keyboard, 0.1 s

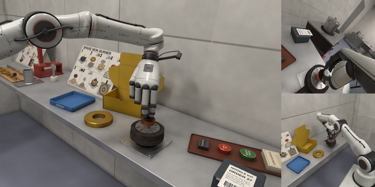R 58 340 712, 1 100 0, -16 0 -99, 24, tips 22 44 177, 34 89 178, 9 90 178, -14 57 94, -31 55 85. Camera 1285, 3 36 93, 100 -7 0

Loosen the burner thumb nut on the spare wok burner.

> x16 thumb 0 3 1
